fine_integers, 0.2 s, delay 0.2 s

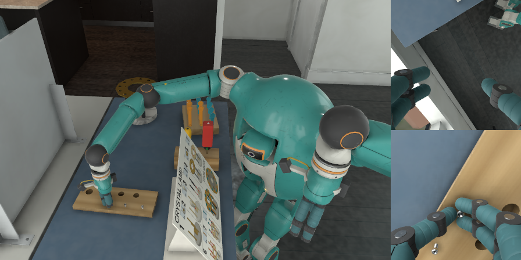R 611 -256 35, 0 -1 -100, -19 -98 1, 0, tips 0 -8 145, 12 8 146, -12 8 146. L 399 356 413, 1 0 -100, -96 -28 -1, 60, tips 0 39 145, 12 -38 146, -12 -38 146. Base. Camera 829 515 933, -50 -62 -60, -79 62 2
61142,-25574,3534,31206,-3052,-2,0,0,-761,14469,1152,770,14632,-1151,787,14635,39856,35649,41298,-25138,18754,-54,6008,0,3931,14534,1151,-3787,14637,-1152,-3788,14637,0,0,0

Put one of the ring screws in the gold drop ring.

61138,-25576,3737,31212,-3052,-12,0,0,-677,14460,1152,772,14643,-1152,794,14656,39885,35638,41297,-25139,18755,-50,6041,0,3936,14540,1151,-3834,14619,-1151,-3834,14619,-6,4,-1
